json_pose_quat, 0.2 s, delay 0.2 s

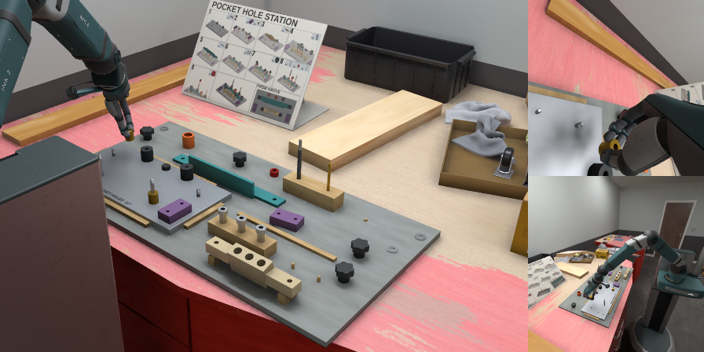R 385 -560 102, -23 -8 -97, 75 -65 -13, 11, tips 15 36 124, 24 59 125, 6 64 125. Base. Camera -740 291 779, 55 -67 -50, -77 -64 1
{"arm": {"position": [0.385, -0.560, 0.102], "rotation": [0.012, -0.900, -0.418, 0.124], "gripper": 0.011, "thumb": [0.015, 0.036, 0.124], "index": [0.024, 0.059, 0.125], "middle": [0.006, 0.064, 0.125]}, "base": [0.000, 0.000, 0.000]}

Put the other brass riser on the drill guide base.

{"arm": {"position": [0.370, -0.473, 0.122], "rotation": [0.013, -0.888, -0.442, 0.123], "gripper": 0.000, "thumb": [0.017, 0.052, 0.118], "index": [0.023, 0.051, 0.122], "middle": [0.006, 0.054, 0.121]}}
